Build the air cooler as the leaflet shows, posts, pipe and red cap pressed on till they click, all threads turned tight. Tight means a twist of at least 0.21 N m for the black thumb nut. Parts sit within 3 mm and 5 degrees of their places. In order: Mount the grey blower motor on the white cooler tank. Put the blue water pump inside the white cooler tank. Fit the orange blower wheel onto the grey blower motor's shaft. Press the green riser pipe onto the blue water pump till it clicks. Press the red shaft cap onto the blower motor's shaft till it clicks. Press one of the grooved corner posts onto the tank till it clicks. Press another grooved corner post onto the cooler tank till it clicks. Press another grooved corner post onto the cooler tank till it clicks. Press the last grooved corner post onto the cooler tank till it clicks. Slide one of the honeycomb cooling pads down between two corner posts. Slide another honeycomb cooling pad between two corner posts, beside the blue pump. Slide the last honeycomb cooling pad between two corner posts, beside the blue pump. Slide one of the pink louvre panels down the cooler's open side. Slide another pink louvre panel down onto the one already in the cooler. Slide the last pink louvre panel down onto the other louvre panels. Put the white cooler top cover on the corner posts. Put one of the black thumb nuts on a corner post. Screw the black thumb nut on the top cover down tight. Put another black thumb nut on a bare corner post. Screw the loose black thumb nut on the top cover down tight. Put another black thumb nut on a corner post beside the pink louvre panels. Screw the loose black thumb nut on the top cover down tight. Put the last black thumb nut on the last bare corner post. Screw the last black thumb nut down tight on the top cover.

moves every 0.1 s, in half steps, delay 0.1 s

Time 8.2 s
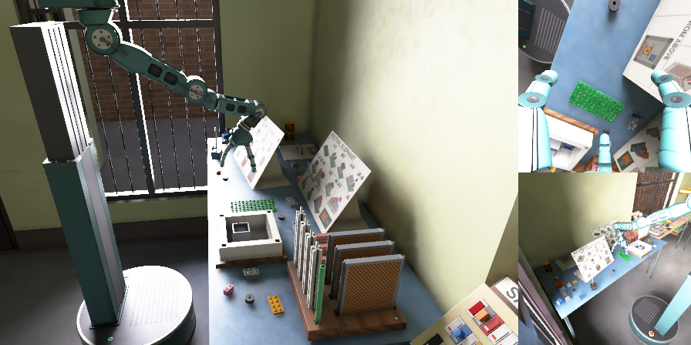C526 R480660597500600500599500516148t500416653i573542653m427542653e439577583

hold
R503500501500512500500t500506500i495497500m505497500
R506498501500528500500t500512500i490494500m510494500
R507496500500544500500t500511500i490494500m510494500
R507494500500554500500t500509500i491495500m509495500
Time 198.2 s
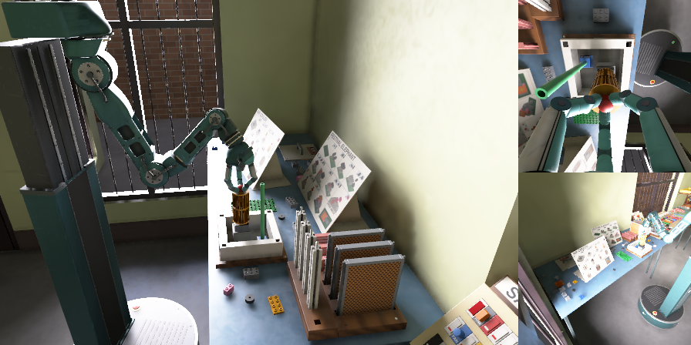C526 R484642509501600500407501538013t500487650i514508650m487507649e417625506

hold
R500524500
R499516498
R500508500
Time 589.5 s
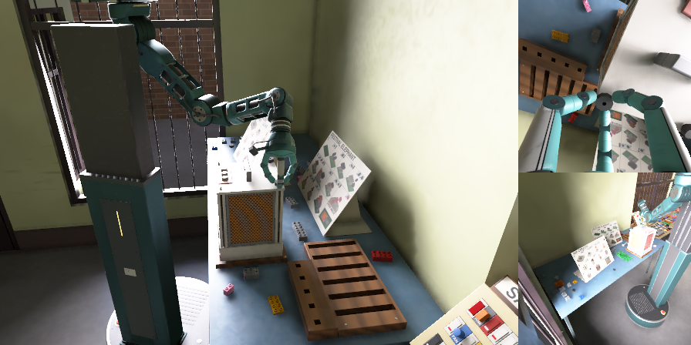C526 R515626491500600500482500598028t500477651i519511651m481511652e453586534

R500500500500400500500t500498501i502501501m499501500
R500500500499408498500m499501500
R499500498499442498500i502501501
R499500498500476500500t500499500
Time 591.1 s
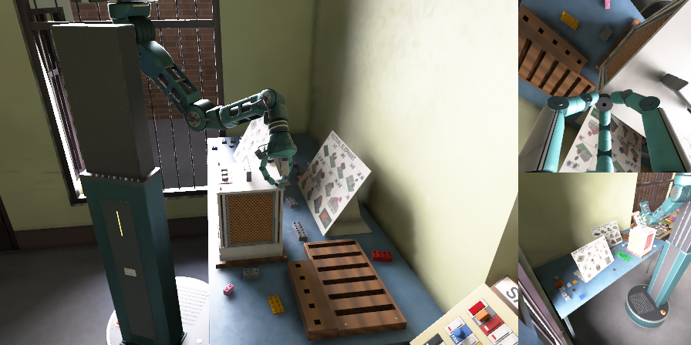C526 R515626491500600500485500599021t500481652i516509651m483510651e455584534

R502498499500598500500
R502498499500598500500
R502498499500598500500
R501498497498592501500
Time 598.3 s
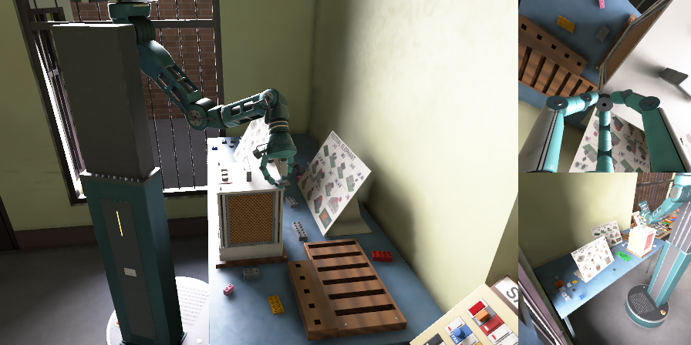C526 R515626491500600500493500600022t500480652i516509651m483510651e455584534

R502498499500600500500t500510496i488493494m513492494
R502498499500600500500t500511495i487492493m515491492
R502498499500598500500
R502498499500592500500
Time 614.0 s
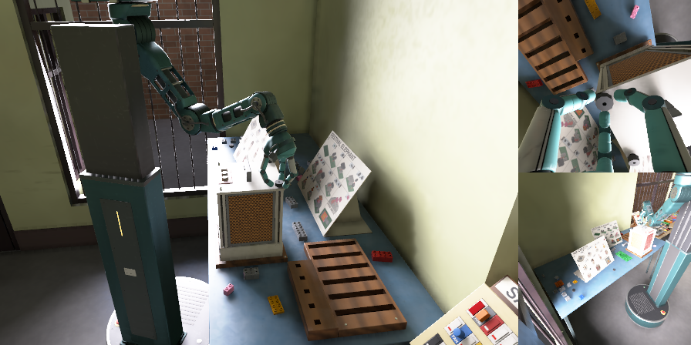C526 R515626491500600500423501564034t500475652i522513653m478513652e447590532

hold
hold
Rt500502500i497498500m502499500
Rt500507500i495497500m507496500
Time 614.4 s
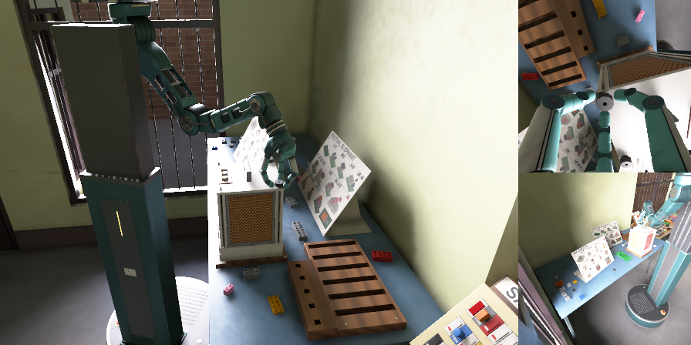C526 R515626491500600500422500563033t500475652i521512653m478513652e447590532

Rt500509501m509495500
R497500499500502500500t500504501i495497500m505497500
R497500499500504500500i499499499m502499499
R498502501500508500500t500515492i481489489m520489488
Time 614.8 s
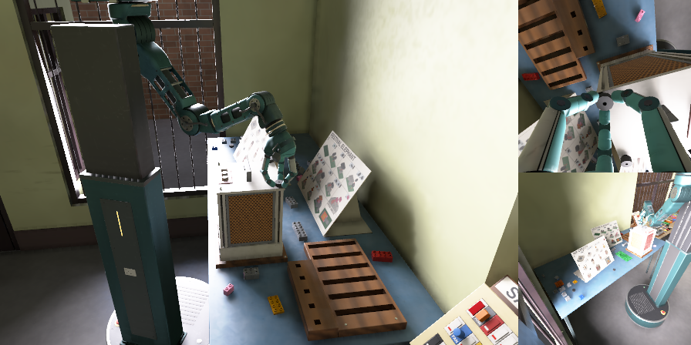C526 R515626491500600500423500564024t500480654i518510653m482510654e447590532

R500500500500526500500t500528482i467481474m535480473
R500500500500544500500t500532479i464479470m538478468
R499498498500556500500t500528483i467481475m533481474
R497498499500558500500t500531479i461478467m538478467
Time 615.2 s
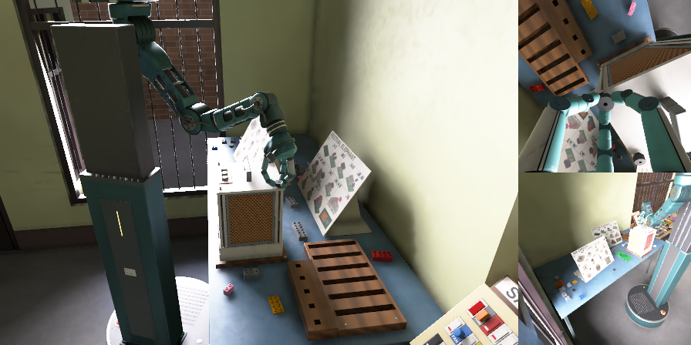C526 R516627491500600500442500581019t500483651i517510652m485509652e449589533

R496498501500560500500t500534475i458476460m541476461
R496498501500560500500t500535474i456475457m542476458
R497496502498560501500
R497496502498560501500
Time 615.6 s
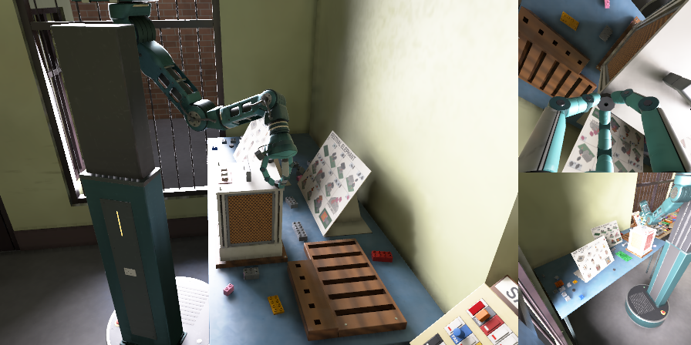C526 R515627490500600500479500598019t500484651i517510652m485509651e453586534

R498496504500560500500
R498496504500556500500
R498496504500538500500
hold
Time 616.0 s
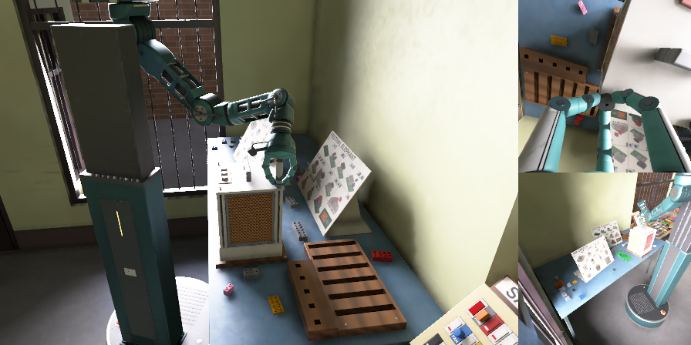C526 R515627490500600500513500599019t500484651i517510652m485508651e458581533

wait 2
R499498506t500519489i473484483m525486483
Rt500501500i499500500m501500500
Rt500499500i500500501m499500500
R498500504500504500500t500499500i500500499m499501500
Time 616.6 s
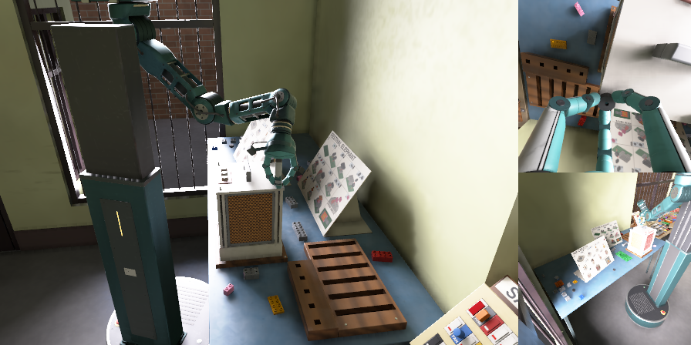C526 R516627490500600500515500599022t500482652i519511653m485509652e458581533

R498500504t500499499i500500499m499501500
R497498502t500499499i501501499m498501500
R497490502t500498499i502501500m497502500
R498478501t500499499
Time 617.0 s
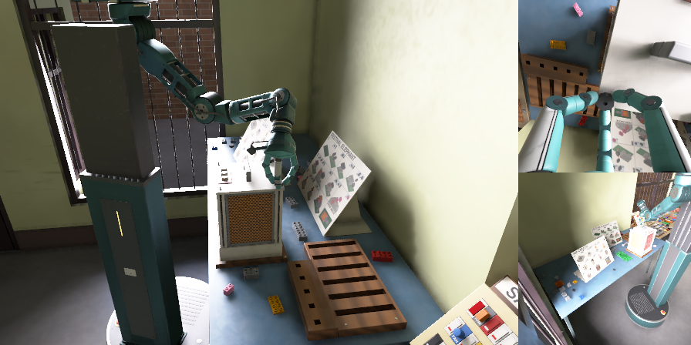C526 R515626491500600500516500599026t500479651i520512652m482510652e458581533

R501466502m499501500
R501460502m499501500
R500472500t500498501m498501500
Rt500497501
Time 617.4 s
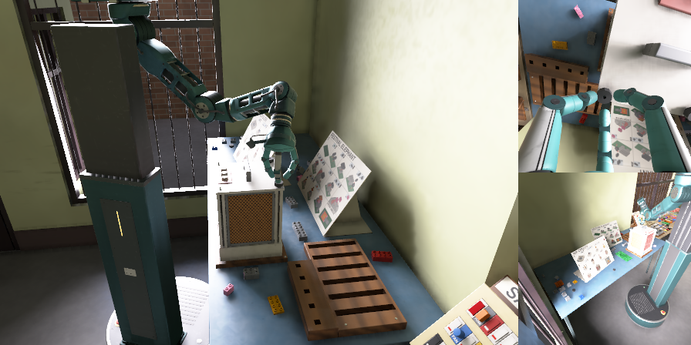C526 R515620491500600500516500599029t500478651i521512652m480511652e459579533

Rt500497501
R500500500t500498501
hold
hold
hold
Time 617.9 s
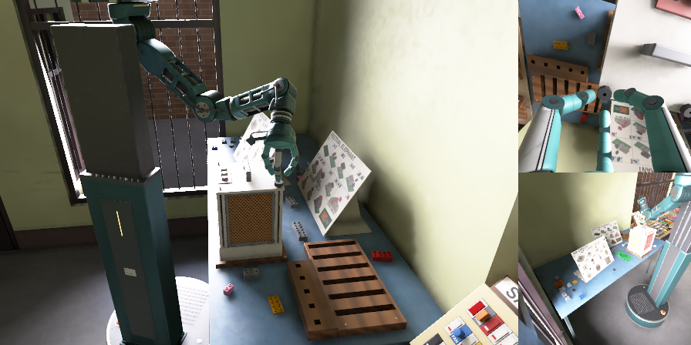C526 R515619491500600500516500599033t500475652i521512652m479512652e459579533

R502498499
hold
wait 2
R497470507500498500500t500498500i502501500m497501500
R495440518500494500500
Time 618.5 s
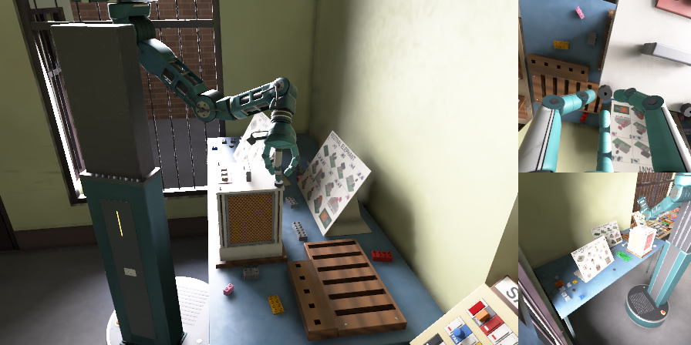C526 R515619491500600500516500599033t500475652i521512652m479512652e460579533

R489430545500486500500i502501500
R479446574500476500500
R472476595500468500500
R467504603500466500500
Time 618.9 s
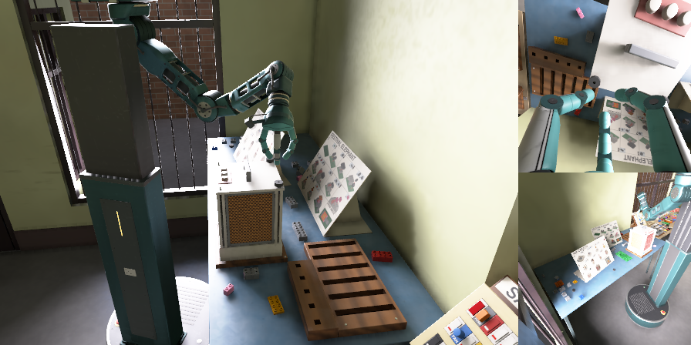C526 R513606501501600500503500600038t500473652i523514652m476514652e458583539

R466526604501464502500
R465536600501462502500
R463540596501460502500
R460542596501460502500
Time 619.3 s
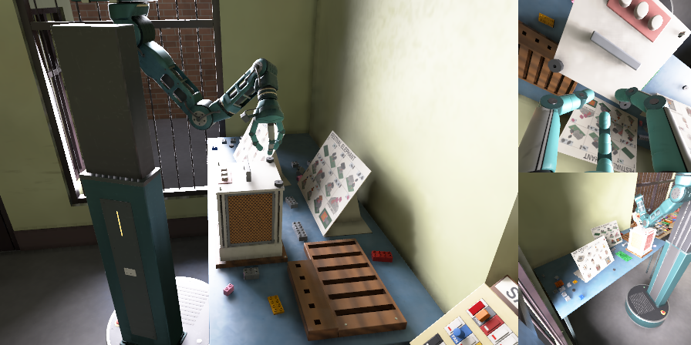C526 R505612523500600499477501597038t500473652i524514652m476514652e447595551

R459542594501460502500
R459542594502458499500
R458544592502456499500
R457546591501454502500
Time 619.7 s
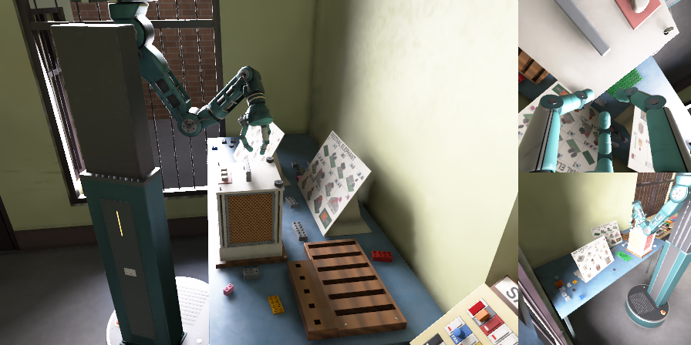C526 R497620542501600500449501586038t500473652i524514652m476514652e433603559

R456548589501452502500
R457548591500452500500
R458550590502450499500
R457552588503450501500
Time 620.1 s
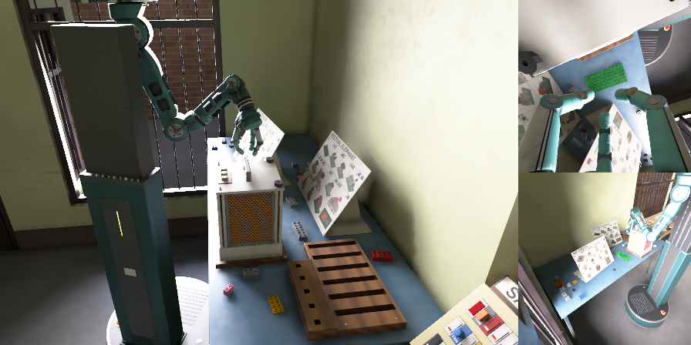C526 R488630561500600499423501564038t500473652i524514652m476514652e418608563

R459552587503448501500
R460552589501448502500
R461554590500446500500
R461554590502446499500
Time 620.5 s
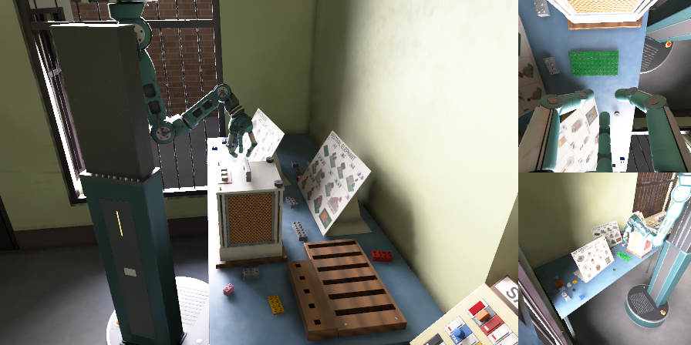C526 R480641579500600499405500531038t500473652i524514652m476514652e406610562

R464554591503448501500
R466552590503448501500
R467552591503448501500
R467552591502450499500
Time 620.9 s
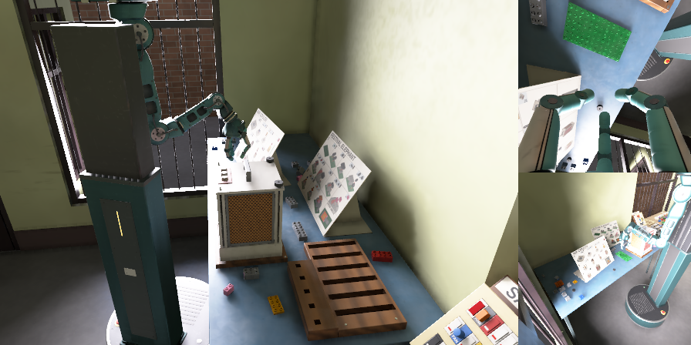C526 R472652598500600499400500493038t500473652i524514652m476514652e402610561

R466550594502452499500
R466548594503452501500
R467552591503456501500
R468560583500460500500
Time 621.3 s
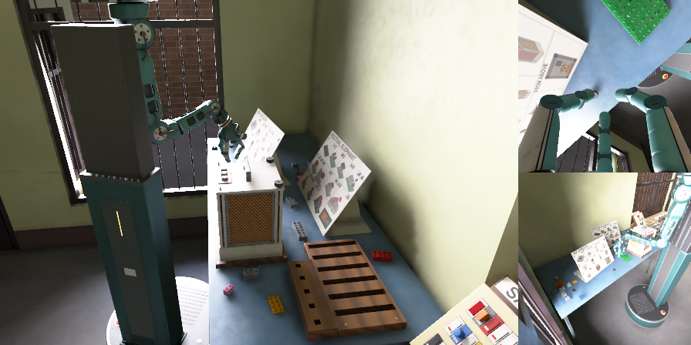C526 R465663618500600500409500460038t500473652i524514652m476514652e403610564

R475574567500468500500
R483582547503478501500
R492578524503490501500
R498564508503496501500
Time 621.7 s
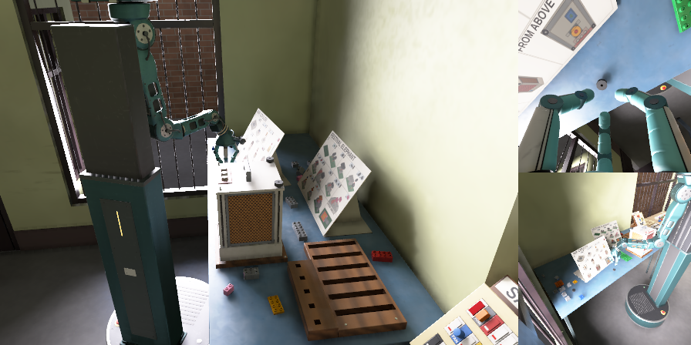C526 R460678630500600500419500442038t500473652i524514652m476514652e406610569

R501536502
hold
R500500500
hold
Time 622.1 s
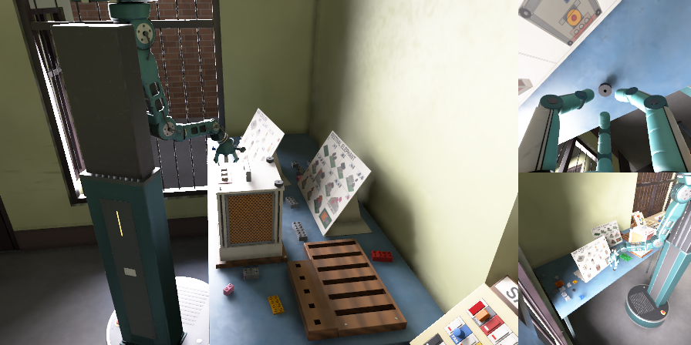C526 R460685631500600501419500441038t500473652i524514652m476514652e407609570

hold
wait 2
R499522498
R499542498
R500546500
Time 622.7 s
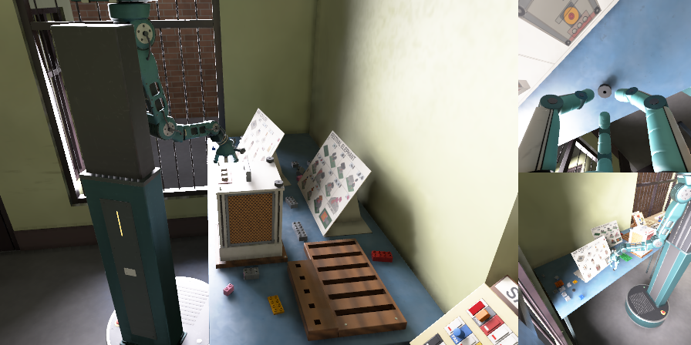C526 R460689630500600500419500441038t500473652i524514652m476514652e408609571

R501536502
R501528502
R499522498
R499512498
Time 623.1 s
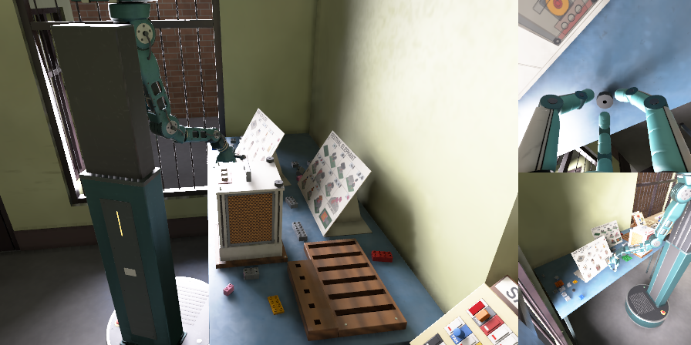C526 R460695630500600500419500441038t500473652i524514652m476514652e409609573

hold
hold
Rt500502500i498499500m501499500
Rt500508500i493496500m506496500
Rt500511500i490494500m509495500
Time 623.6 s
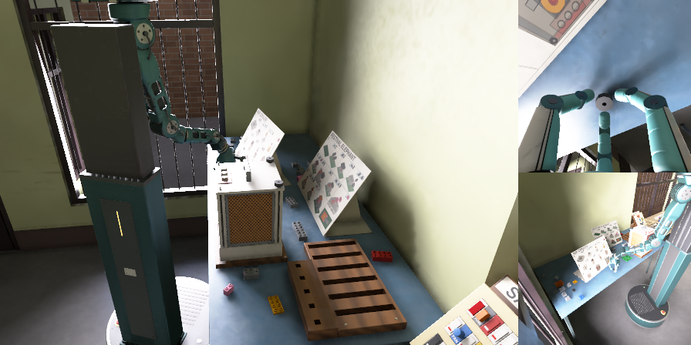C526 R460696630500600501419500441033t500476652i522512652m478513652e409609573

Rt500505500i496498500m507496500
Rt500503498i495497497m504497498
Rt500508496i489494494m510494495
Rt500511495i486492493m513493493
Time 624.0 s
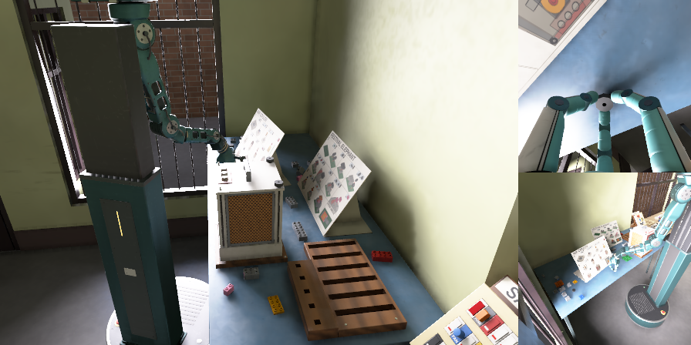C526 R460696630500600500419500441023t500481652i517510652m482510652e409609573

hold
hold
hold
R503468501i487492493m513492493
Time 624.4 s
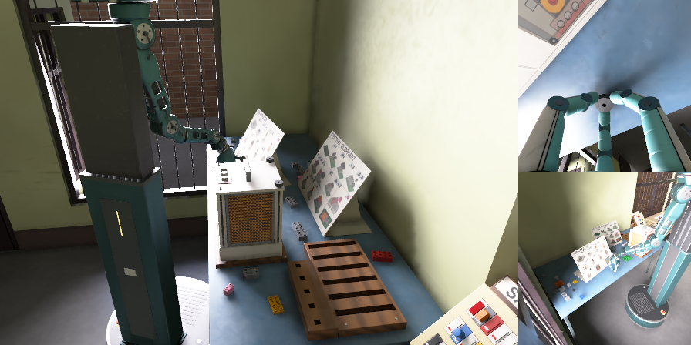C526 R460696630500600500419500441022t500481652i516509652m483510652e409609573

R506434498500502500500t500510495
R519410492500508500500t500511495
R532404484500514500500i486492492m514492492
R553412475498522501500
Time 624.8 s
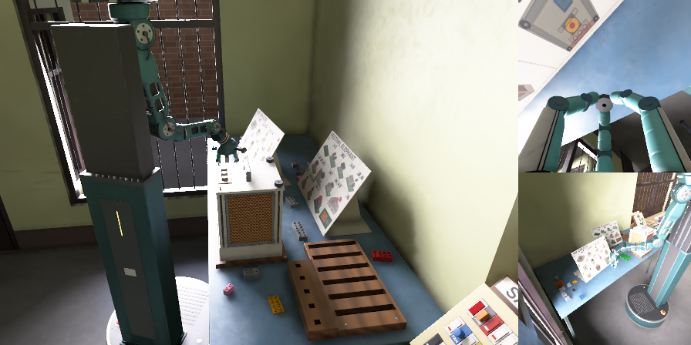C526 R463679629500600501416501445021t500482652i516509651m483510652e407610569

R568426465498528501500
R580436457497532499500
R582440451499532498500
R579442446500534500500
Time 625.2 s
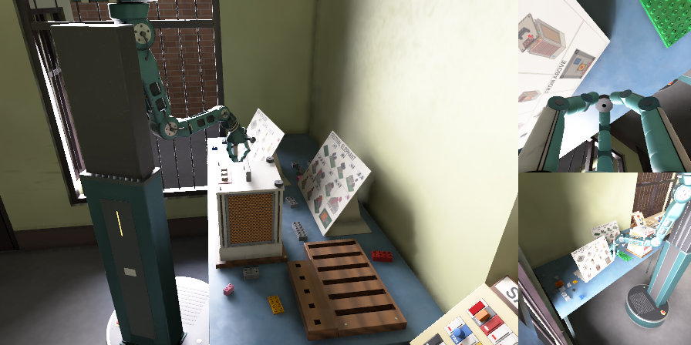C526 R479665620500600500407500465021t500482652i516509651m482510651e412609571

R576444441500534500500
R572444438498532501500
R571444434497532499500
R566446430497532499500
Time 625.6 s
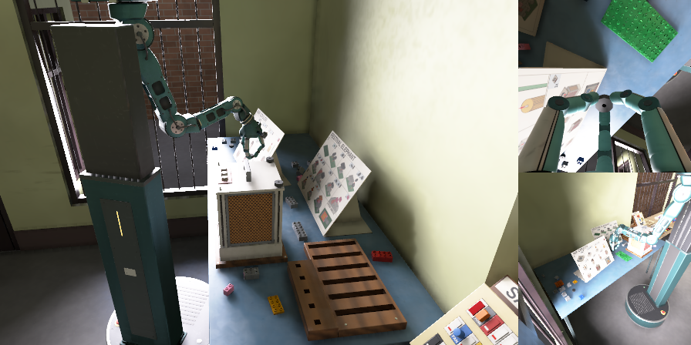C526 R494654607500600501401500488021t500482652i516509651m482510651e420607572

R564446427499532498500
R560446424500532500500i487492494m515490492
R555446420500532500500
R552446418499532498500
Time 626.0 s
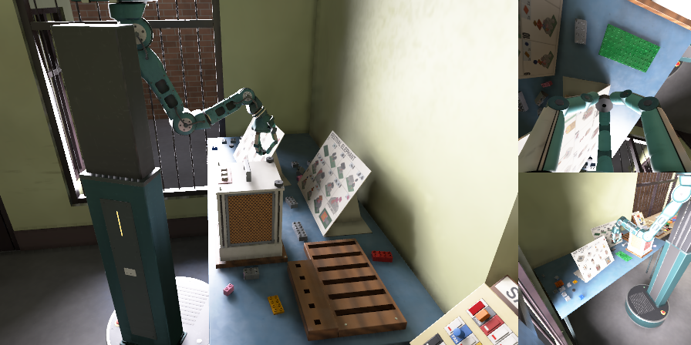C526 R506642591500600501401500511021t500482652i516509652m483510651e430604571

R549448415497530499500
R545448413498530501500
R542448410500530500500i487492493m514490492
R536448409499530498500m514490492
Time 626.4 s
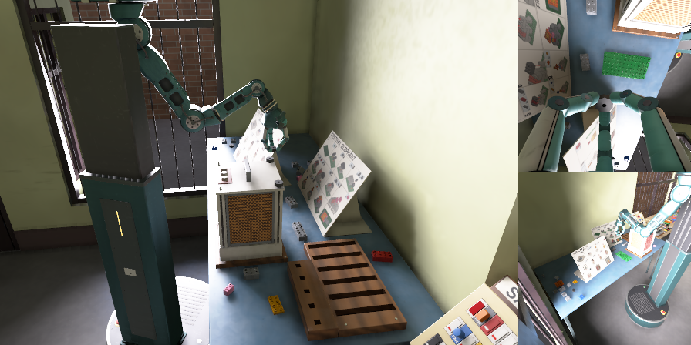C526 R516632573500600501405500532021t500482652i516509652m483510651e440600567

R532448407497530499500m514490492
R528450405498530501500m514490492
R524450405500530500500m514490492
R520450403500530500500m514490492
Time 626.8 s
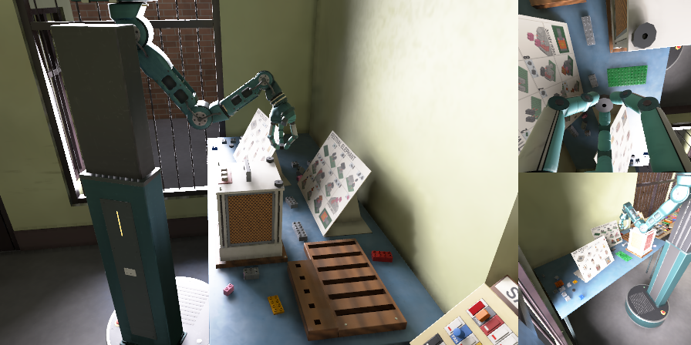C526 R522621554500600500415500552021t500482652i516509652m483510651e449594560

R517450402500530500500m514490492
R512450401498528501500m514490492
R507452402498528501500m514490492
R504452404499528498500m514490492
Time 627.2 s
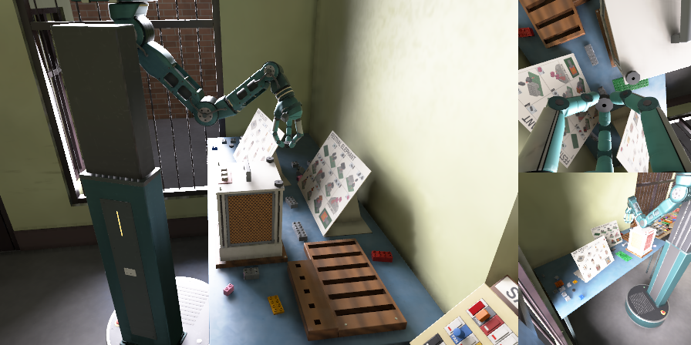C526 R525611533500600500427500569021t500482652i516509652m483510651e456588552

R500456409499526498500m514490492
R497462423500522500500m514490492
R496472440498516501500m514490492
R497482466498510501500m514490492
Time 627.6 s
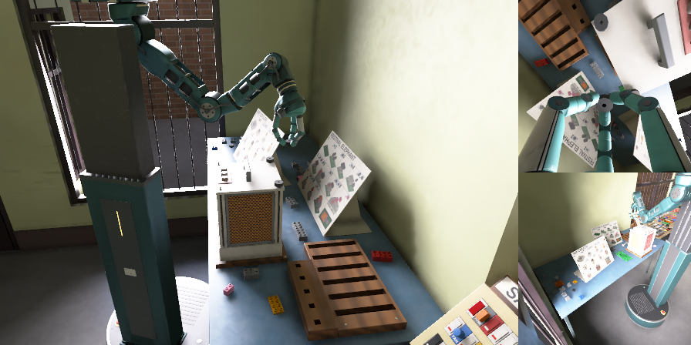C526 R524603517500600500439500580021t500482652i516509652m483510651e460582544

R498494489m514489492
Rm514489492
Rm514489492
Rm514489492
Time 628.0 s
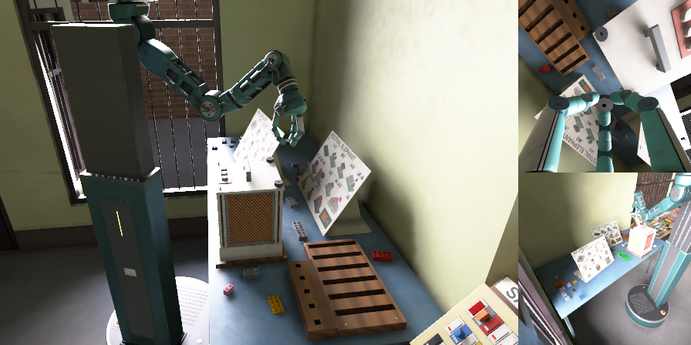C526 R524602515500600500441500581021t500482652i516509652m483510651e461582543

R500500500m514489492
Rm514489492 B503500499
Rm514489492 B513500496
Rm514489492 B528500491
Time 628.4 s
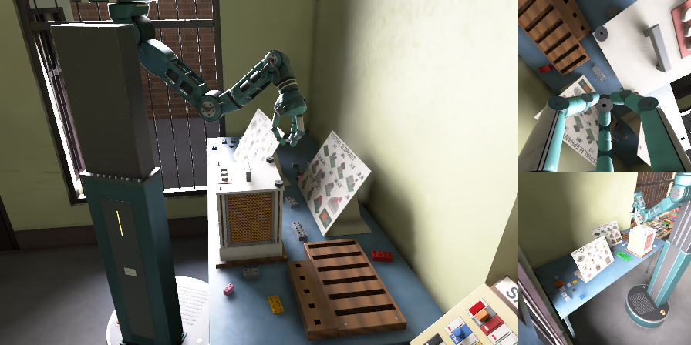C526 R524602516500600500441500581021t500482652i516509652m483510651e461582544

Rm514489492 B543499486
Rm514489492 B554499483
Rm514489492 B560499482
Rm514489492 B563499481
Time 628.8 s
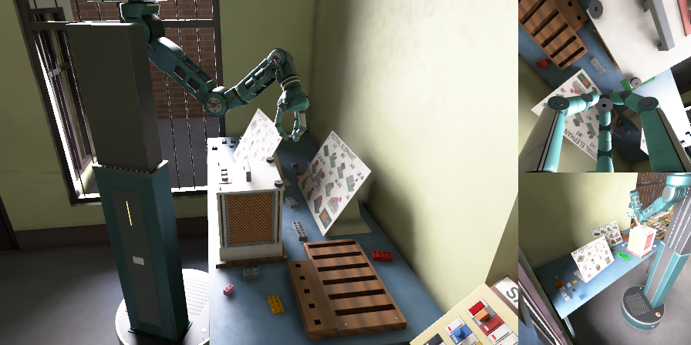C526 R529602531500600500445500583021t500482652i516509652m483510651e467582561

Rm514489492 B562499480
Rm514489492 B557499482
Rm514489492 B547499486
Rm514489492 B534500489
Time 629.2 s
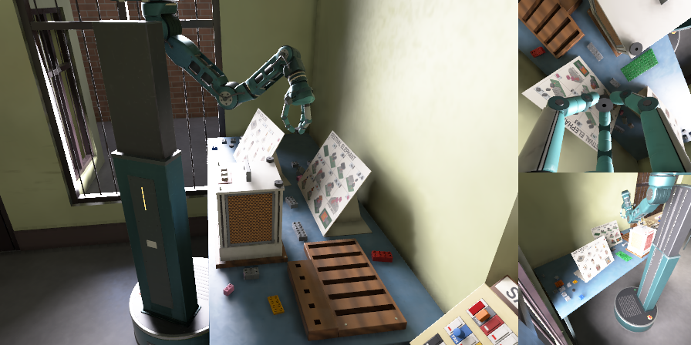C526 R535602547500600500449500586021t500482652i516509652m483510651e475582580

Rm514489492 B520500495
Rm514489492 B507500496
R495498489502500499500m514489492 B502500492
Rm514488492 B503500483
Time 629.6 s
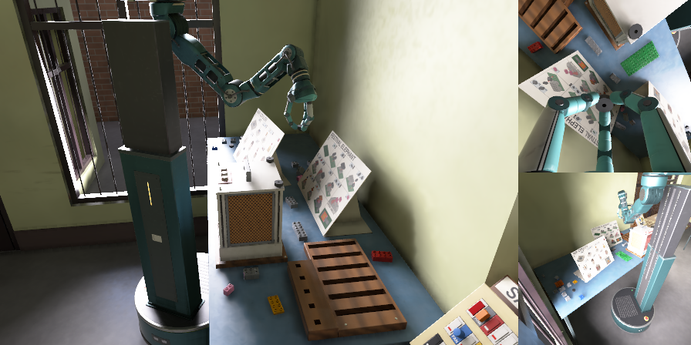C526 R536602549500600500450500587021t500482652i516509652m483510651e476582584

Rm514488492 B508500473
Rm514488491 B511499463
Rm514488491 B514499454
R502500503m514488491 B516499446
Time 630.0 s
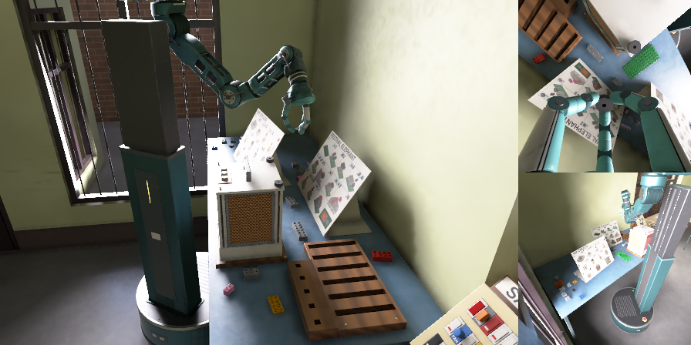C526 R533602540500600500459500591021t500482652i516509652m483510651e477582581

Rm514488492 B518499440
Rm514488492 B520499433
R498500497m514488492 B522498427
Rm514488492 B523498422
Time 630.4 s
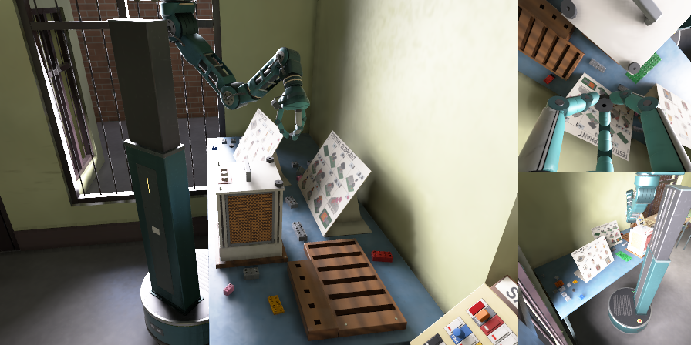C526 R525602524500600500477500597021t500482652i516509652m483510651e478582575

Rm514488491 B524498419
Rm514488491 B525498418
Rm514488491 B526498415
Rm514488492 B525498415
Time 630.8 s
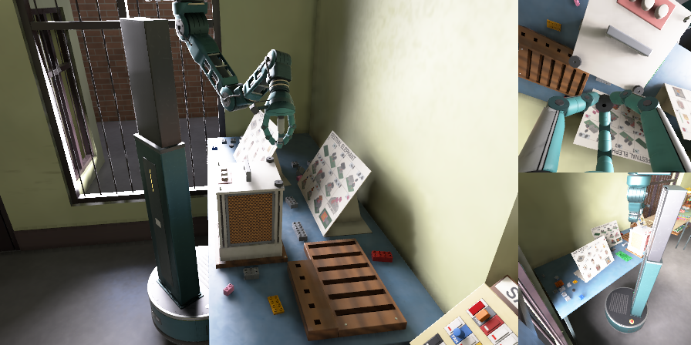C526 R512602508500600500501500600021t500482652i516509652m483510651e478582568

R499502498m514488492 B525498416
Rm514488492 B524498418
Rt499511495m514488491 B523498421
Rt499511495m514488491 B522498426
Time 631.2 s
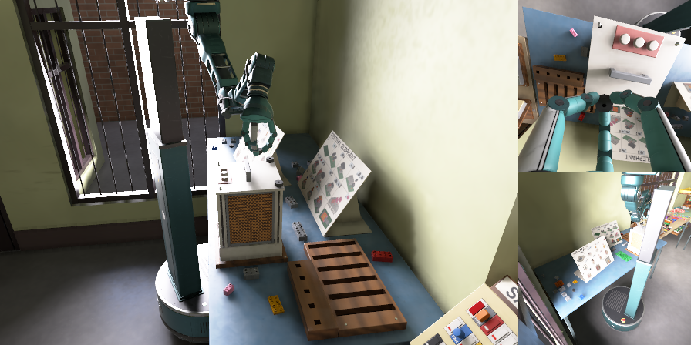C526 R494602495500600500525500597021t500482652i516509652m483510651e476582561

Rt499511495m514488491 B521498431
Rt499511495m514488491 B519498437
Rt499511495m514488491 B516499445
R500498500t499511495m514488491 B514499454
